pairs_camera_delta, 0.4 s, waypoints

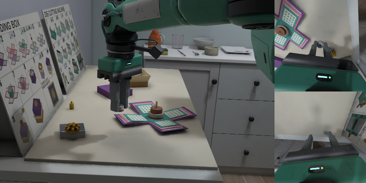R -94 -189 1496, -6 95 30, -97 2 -24, 55. L -44 32 847, -5 95 30, -60 21 -77, 23. Camera 1213, 4 -95 -30

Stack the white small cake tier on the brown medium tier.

R: position x=+0 y=+0 z=+0 rotation rx=-0.1 ry=+0.0 rz=+0.0 | L: position x=+74 y=-25 z=+92 rotation rx=+0.2 ry=+0.1 rz=-0.1 grip=-2
